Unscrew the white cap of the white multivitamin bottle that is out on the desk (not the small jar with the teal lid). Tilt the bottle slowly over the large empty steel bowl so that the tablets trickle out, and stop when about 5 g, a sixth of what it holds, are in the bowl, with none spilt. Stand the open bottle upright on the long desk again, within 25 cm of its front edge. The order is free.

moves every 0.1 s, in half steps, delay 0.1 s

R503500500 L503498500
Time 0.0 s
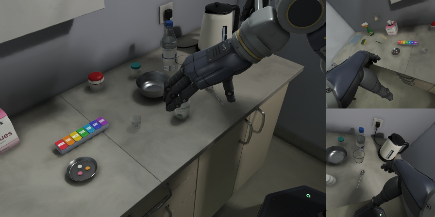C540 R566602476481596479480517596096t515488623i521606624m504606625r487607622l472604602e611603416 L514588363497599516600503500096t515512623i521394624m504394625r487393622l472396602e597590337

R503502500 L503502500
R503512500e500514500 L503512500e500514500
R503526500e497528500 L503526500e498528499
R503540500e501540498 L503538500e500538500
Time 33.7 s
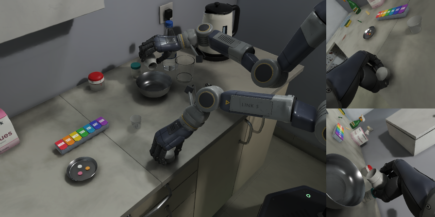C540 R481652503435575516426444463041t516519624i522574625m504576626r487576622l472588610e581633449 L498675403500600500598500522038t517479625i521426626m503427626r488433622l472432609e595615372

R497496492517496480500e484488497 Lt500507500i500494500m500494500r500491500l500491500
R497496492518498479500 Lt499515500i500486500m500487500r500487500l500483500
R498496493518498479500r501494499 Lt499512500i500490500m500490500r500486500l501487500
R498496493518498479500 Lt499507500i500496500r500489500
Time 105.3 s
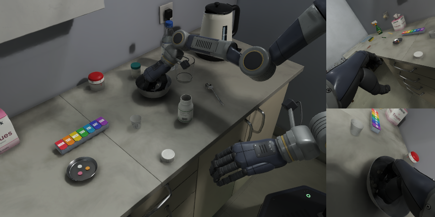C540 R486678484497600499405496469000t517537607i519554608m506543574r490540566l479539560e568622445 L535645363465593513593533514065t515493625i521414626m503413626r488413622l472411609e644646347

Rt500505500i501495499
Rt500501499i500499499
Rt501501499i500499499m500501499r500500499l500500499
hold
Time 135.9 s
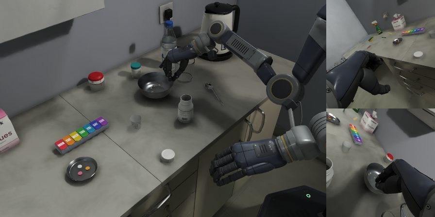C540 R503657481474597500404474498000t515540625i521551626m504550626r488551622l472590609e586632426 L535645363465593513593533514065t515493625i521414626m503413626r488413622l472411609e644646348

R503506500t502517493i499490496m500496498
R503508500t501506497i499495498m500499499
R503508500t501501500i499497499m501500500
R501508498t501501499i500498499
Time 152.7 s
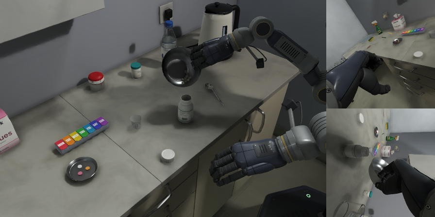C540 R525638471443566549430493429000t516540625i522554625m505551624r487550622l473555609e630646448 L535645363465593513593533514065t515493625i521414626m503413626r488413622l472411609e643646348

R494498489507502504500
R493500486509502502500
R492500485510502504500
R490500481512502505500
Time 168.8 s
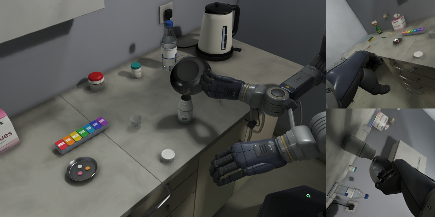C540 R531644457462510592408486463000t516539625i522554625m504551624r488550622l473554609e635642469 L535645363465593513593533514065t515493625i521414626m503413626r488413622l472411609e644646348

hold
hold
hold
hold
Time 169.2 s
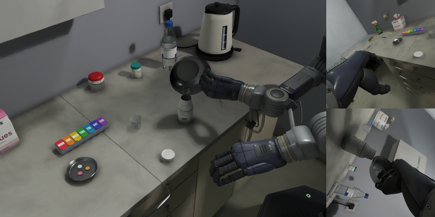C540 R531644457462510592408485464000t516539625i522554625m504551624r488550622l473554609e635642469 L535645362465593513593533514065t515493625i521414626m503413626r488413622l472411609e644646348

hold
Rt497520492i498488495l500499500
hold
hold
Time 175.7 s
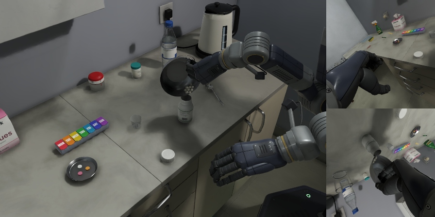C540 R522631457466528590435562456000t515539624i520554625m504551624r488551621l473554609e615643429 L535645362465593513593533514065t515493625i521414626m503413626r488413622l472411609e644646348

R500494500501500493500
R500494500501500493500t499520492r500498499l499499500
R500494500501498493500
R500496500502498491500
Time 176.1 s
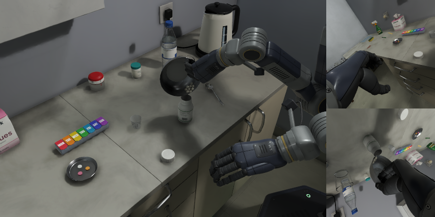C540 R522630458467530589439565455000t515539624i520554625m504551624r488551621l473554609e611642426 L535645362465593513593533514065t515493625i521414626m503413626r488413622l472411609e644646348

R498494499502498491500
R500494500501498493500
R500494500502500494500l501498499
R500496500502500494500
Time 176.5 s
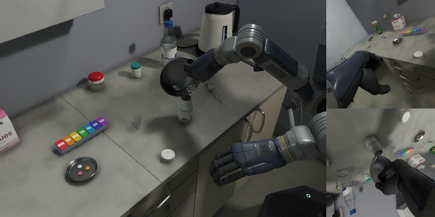C540 R521629457467531589444570455000t515539624i520554625m504551624r487551621l472554609e608641423 L535645362465593513593533514065t515493625i521414626m503413626r488413622l472411609e644646348

R500496500501498496500
R500498500500500497500
R502498501500500497500l500499500
hold
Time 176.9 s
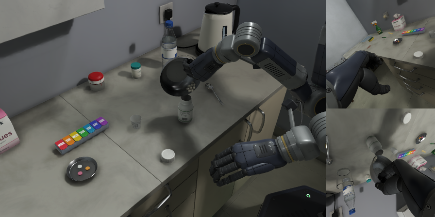C540 R521629457468531589447572456000t515539624i520554625m504551624r488551621l473553609e606640421 L535645362465593513593533514065t515493625i521414626m503413626r488413622l472411609e644646348

hold
hold
hold
R501498498500500500500
R500496500501500498500
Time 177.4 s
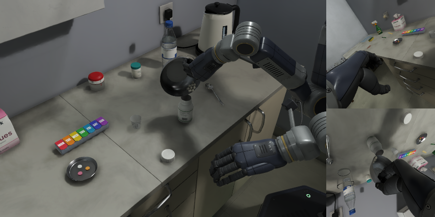C540 R521629458468532589448573456000t515539624i520554625m504551624r488551621l473553609e606639421 L535645362465593513593533514065t515493625i521414626m503413626r488413622l472411609e644646348

R500496500501500496500
R500496500501498496500
R498496499501498496500
R498496499501500496500
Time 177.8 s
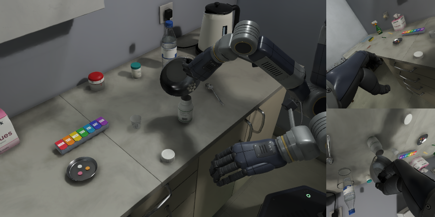C540 R521628458468532589450575456000t515539624i520554625m504551624r488551621l473553609e604639420 L535645362465593513593533514065t515493625i521414626m503413626r488413622l472411609e644646348

R498496499501500493500
R500496500
R500496500501500496500
R500498500
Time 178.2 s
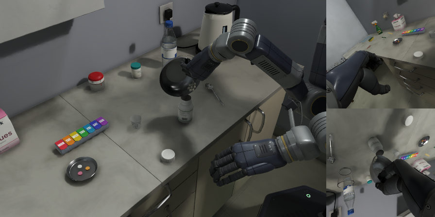C540 R520628457470533590453577456000t515539624i520554625m504551624r488551621l473553609e602637418 L535645362465593513593533514065t515493625i521414626m503413626r488413622l472411609e644646348

R500498500
R500498500500498500500
hold
R503498500
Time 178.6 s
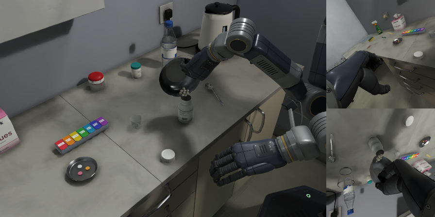C540 R519628457470533590455578456000t515539624i520554625m504551624r488551621l473553609e601637418 L535645362465593513593533514065t515493625i521414626m503413626r488413622l472411609e644646348

hold
Rr500499500
hold
hold
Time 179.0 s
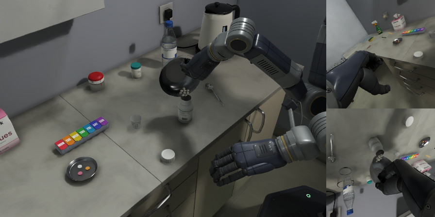C540 R519628457469533589455578456000t515539624i520554625m504551624r487551621l473553609e601637418 L535645362465593513593533514065t515493625i521414626m503413626r488413622l472411609e644646348

hold
hold
hold
hold
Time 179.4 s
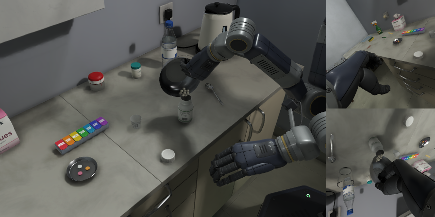C540 R519628457469533589455578456000t515539624i520554625m504551624r487551622l473553609e601637418 L535645362465593513593533514065t515493625i521414626m503413626r488413622l472411609e644646348

R503498500502500501500
R506498500503500503500
R507500498503502505500
R508500497505502507500
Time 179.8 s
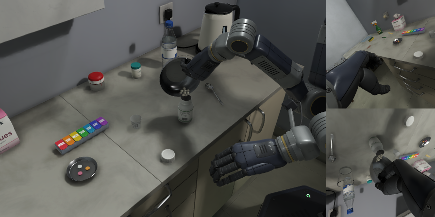C540 R520628457469531590454578457000t515539624i520554625m504551624r487551622l473553609e602637418 L535645362465593513593533514065t515493625i521414626m503413626r488413622l472411609e644646348

R508498497508500507500
R508500497508500507500
R507500495506500508500
R507500495506500508500
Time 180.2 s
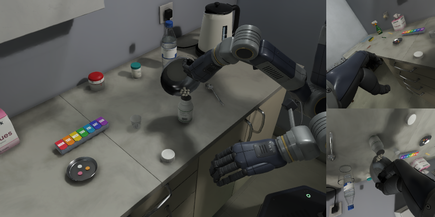C540 R521628456468525591450578461000t515539624i520554625m504551624r487551622l473553609e606639421 L535645362465593513593533514065t515493625i521414626m503413626r488413622l472411609e644646348

R508500494506500505500
R508500494506500505500
R508500494506500508500
R508502497506500508500
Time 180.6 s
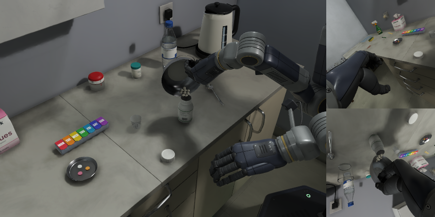C540 R522628455467519592446577465000t515539624i520554625m504551624r487551622l473553609e609641423 L535645362465593513593533514065t515493625i521414626m503413626r488413622l472411609e644646348

R507502495506500505500
R507500495506500505500
R508500494508500507500
R508502494508500507500
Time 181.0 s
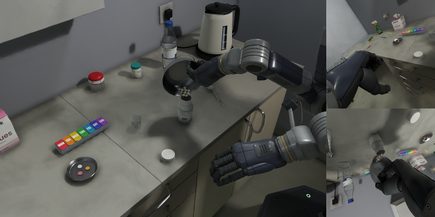C540 R523628454467513593443576469000t515539624i520554625m504551624r487551622l473553609e612643427 L535645362465593513593533514065t515493625i521414626m503413626r488413622l472411609e644646348

R508502494505500507500
R508502497505500507500
R507500495508500507500
R507500495508500507500
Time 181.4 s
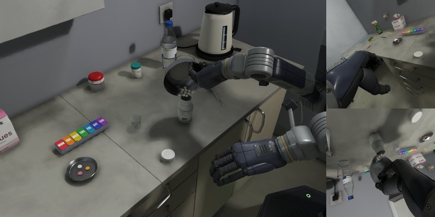C540 R525629453466507594439574472000t515539624i520554625m504551624r487551622l473553609e616644430 L535645362465593513593533514065t515493625i521414626m503413626r488413622l472411609e644646348

R507500495505500504500
R505500497503500503500
hold
hold
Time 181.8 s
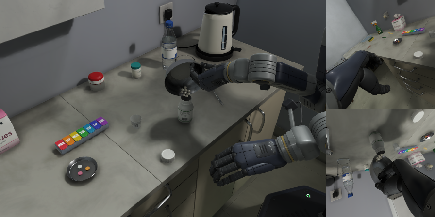C540 R525629452466503594437574475000t515539624i520554625m504551624r487551622l473553609e617645432 L535645362465593513593533514065t515493625i521414626m503413626r488413622l472411609e644646348

hold
Lt505497501i500497499l500499500
Lt531481499i501482497m500490501r500496500l500498499
Lt552456486i503468491m500467498r498480498l497491497
Lt550435468i505453477m501446486r497465493l493482491
Lt519427455i504464478m501451481r496453480l489471482
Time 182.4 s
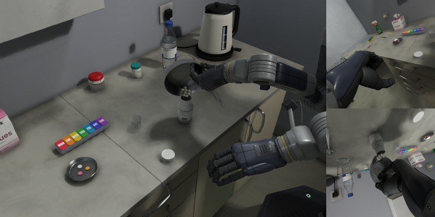C540 R525629452466503594437574475000t515539624i520554625m504551624r487551622l473553609e617645432 L535645362465593513593533514063t546476624i522396623m503401627r487407622l472411609e644646348

Lt491443461i502480485m501472483r497463479l491474480
Lt483468479i501491492m500489491
Lt489489494i501497498m500498498l498492492
Lt495503506i501506506m500525515r500509507l499498497
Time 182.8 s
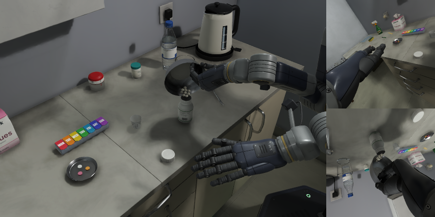C540 R525629452466503594437574475000t515539624i520554625m504551624r487551622l473553609e617645432 L535645362465593513593533514030t563401576i526360601m504352608r483358601l462382591e644646348

Lt492512514i502520516m500580514r503555522l502522514
Lt483517516i503520515m501604475r506597497l511565512
Lt474517512i502520513m501577440r506590455l516581478
Lt477510505i500513507r504550441l513558455
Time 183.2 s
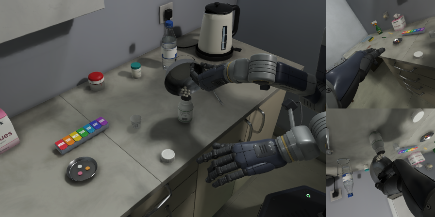C540 R525629452466503594437574475000t515539624i520554625m504551624r487551622l473553609e617645432 L535645362465593513593533514000t556412589i529375614m504430620r486413621l465406604e644646348

Rt500520492r500498499l500498499 Li500508504l508519456
Li500505502m500499493
Li500503501r500499494
L502500504l500500498
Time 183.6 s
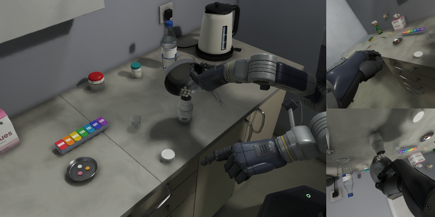C540 R525629452466503594437574475000t515539624i520554625m504551624r487551621l473553609e617645432 L535645362465593513593533514000t532418594i529388621m505460565r490463562l478463557e644646348

R502500501500498503500 L502500513503502500500l500500499
R502500504500496503500 L502502528508502499500
R502498504500494500500 L500504545517504499500
R502498507500492500500 L500504558524506497500
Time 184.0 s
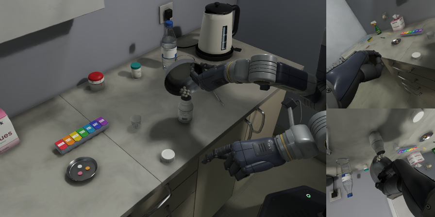C540 R525629452464503593437573474000t516539624i520554625m504551624r487551621l473553609e618645434 L535645366465592516594533514000t533422594i529390621m505460564r490462558l478463555e643646348

R501500508500490500500 L499506568530506497500
R501500508498488499500 L499508571534506495500
R501498508497488500500 L501508569534506495500
R501498508499488502500 L502508565535508496500
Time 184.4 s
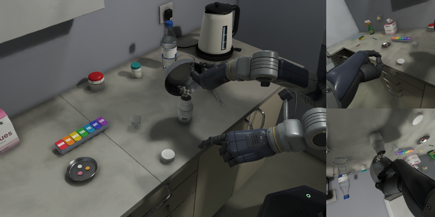C540 R525629454458504590440574469000t516539624i520554625m504551624r487551621l473553609e620646437 L534647381469588537595526516000t533422594i529390621m505460564r490462558l478463555e642646348

R501498508500488500500 L500508564535508496500
R499498507500488500500 L500508561536506495500
R499498507498488499500 L498506560535506496500
R499498507497486500500 L498508560535508496500
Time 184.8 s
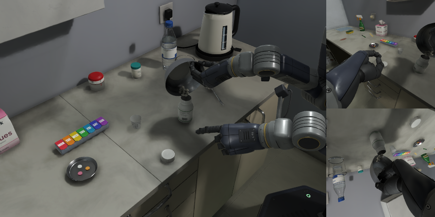C540 R524629455450504586443573463000t516539624i520554625m504551624r487551621l473553609e622646441 L534648396475576560597518517000t533422594i529390621m505460564r490462558l478463555e642646348

R501498508499488502500 L500508561535508496500
R499498507500488500500 L500508561535506496500
R500498506498488499500 L500510564535506496500
R499498504497488500500 L500512567535508496500
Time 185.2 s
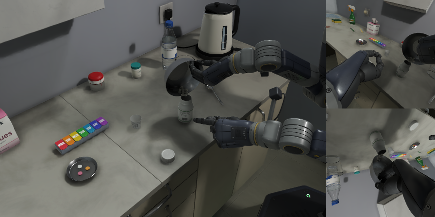C540 R523629457442506581447573457000t516539624i520554625m504551624r487551621l473553609e625646444 L534650410481558579598511515000t533422594i529390621m505460564r490462558l478463555e641646349

R499498504499488502500 L499510571536508495500
R500498506500488500500 L498510575534506495500
R500498506500490500500 L499510581531506495500
R500498503500494500500 L497508577524506497500e472492523
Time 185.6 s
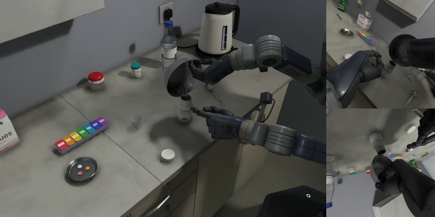C540 R522629458434507575452573451000t516539624i520554625m504551624r487551621l473553609e627646447 L533651426488536593599503512000t533422594i529390621m505460564r490462558l478463555e637645350

R502498501500496500500 L496508565514502499500
L499504552507500498500
L501502538503500500500
R501498498 L500500527
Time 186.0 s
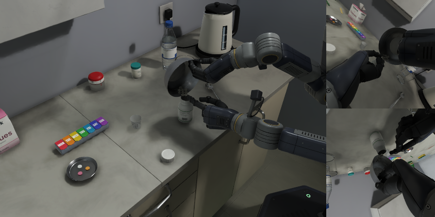C540 R522629458432507573454573450000t516539624i520554625m504551624r487551621l473553609e628646448 L533653441491524597600500509000t533422594i529390621m505460564r490462558l478463555e631643355

L500500518
L501498511
L502498507
hold
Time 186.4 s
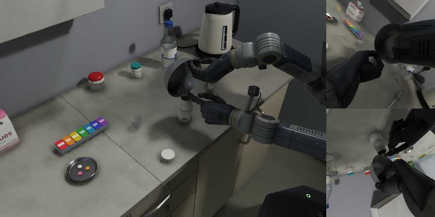C540 R522629458432507573454573450000t516539624i520554625m504551624r487551621l473553609e627646448 L532653446491524597600500509000t533422594i529390621m505460564r490462558l478463555e629643357

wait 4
R503498497
hold
hold
hold
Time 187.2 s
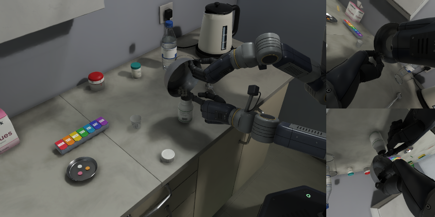C540 R522629458432507573454573450000t516539624i520554625m504551624r487551621l473553609e627646448 L532653447491524597600500509000t533422594i529390621m505460564r490462558l478463555e629642357

L500498500
hold
L497498503
L496496505
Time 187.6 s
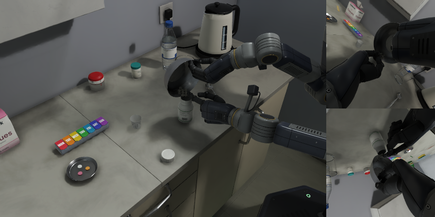C540 R522629458432507573454573450000t516539624i520554625m504551624r487551621l473553609e627646448 L532653447491524597600500509000t533422594i529390621m505460564r490462558l478463555e628642357

L495494506
Rt498520492m500496498 L495496503
L495498503
L493498505
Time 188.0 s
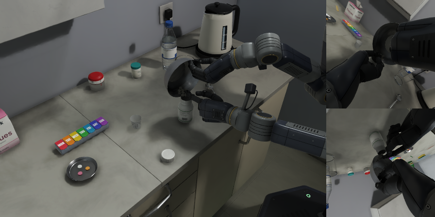C540 R522629458432507573454573450000t515539624i520554625m504551624r487551621l473553609e627646448 L530653448491524597600500509000t533422594i529390621m505460564r490462558l478463555e627642358

L495498503
L497502503
L500506500
L501506498
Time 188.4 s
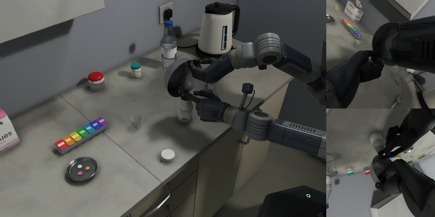C540 R522629458432507573454573450000t515539624i520554625m504551624r487551621l473553609e627646448 L529653449491524597600500509000t533422594i529390621m505460564r490462558l478463555e625641359

L504506495
L505506494
L507504492
L508502491
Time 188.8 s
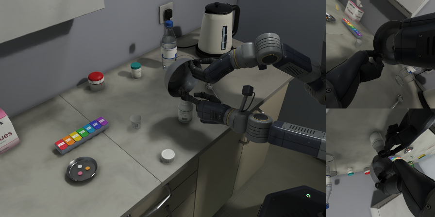C540 R522629458432507573454573450000t515539624i520554625m504551624r487551621l473553609e627646448 L529655448491524597600500509000t533422594i529390621m505460564r490462558l478463555e625641359

L508502494
L504500495
hold
hold
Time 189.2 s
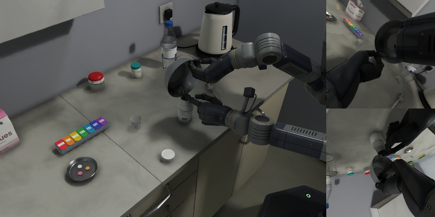C540 R522629458432507573454573450000t515539624i520553625m504551624r487551621l473553609e627646448 L530656447491524597600500509000t533422594i529390621m505460564r490462558l478463555e626642358

hold
hold
hold
hold
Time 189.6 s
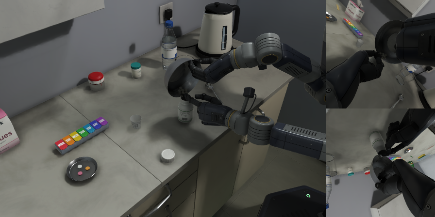C540 R522629458432507573454573450000t515539624i520553625m504551624r487551621l473553609e627646448 L530656447491524597600500509000t533422594i529390621m505460564r490462558l478463555e626642358

hold
hold
L504496498
L504494498
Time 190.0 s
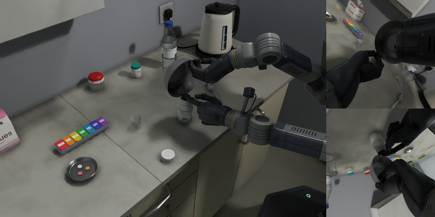C540 R522629458432507573454573450000t515539624i520553625m504551624r487551621l473553609e627646448 L530655447491524597600500509000t533422594i529390621m505460564r490462558l478463555e626642358

L504492498
L504490495
L503488497
R501498498501500498500 L500488500
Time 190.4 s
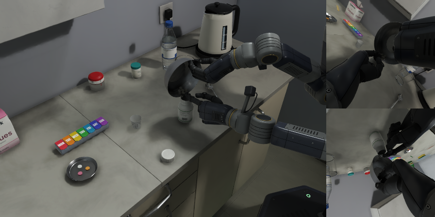C540 R522629458432507573454573450000t515539624i520553625m504551624r487551621l473553609e627646448 L530654447491524597600500509000t533422594i529390621m505460564r490462558l478463555e627642358

R501496498501500496500 L497490503
R503496500502500494500 L496494505
R503494500504500493500 L498496506
R501494498504500493500 L499496504
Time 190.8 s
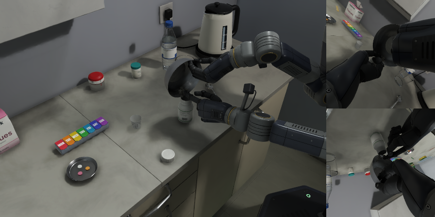C540 R522629458432508573457575451000t515539624i520554625m504551624r487551621l473553609e626646446 L529653448491524597600500509000t533422594i529390621m505460564r490462558l478463555e626641359

R501494498502500494500
R503494500504502495500
R503496500504502495500
R501498498
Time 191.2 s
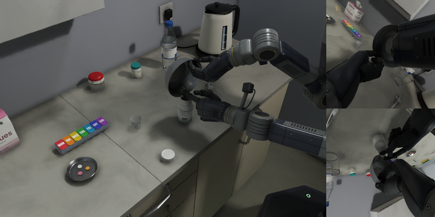C540 R522628458433510574460579453000t515539624i520554625m504551624r487551621l473553609e623646442 L529652448491524597600500509000t533422594i529390621m505460564r490462558l478463555e625641359

hold
hold
hold
hold
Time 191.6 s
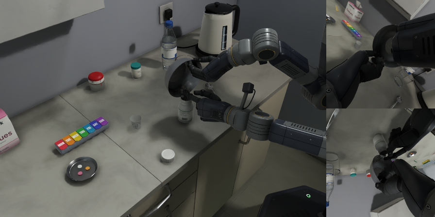C540 R522628458433510574461579453000t515539624i520554625m504551624r487551621l473553609e622646441 L529652448491524597600500509000t533422594i529390621m505460564r490462558l478463555e625641359

hold
hold
hold
hold
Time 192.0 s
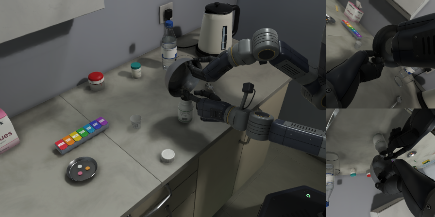C540 R522628458433510574461579453000t515539624i520554625m504551624r487551621l473553609e622646441 L529652448491524597600500509000t533422594i529390621m505460564r490462558l478463555e625641359

R503496500
R504496501 L503496500
R507496501
R509498502 L503496503
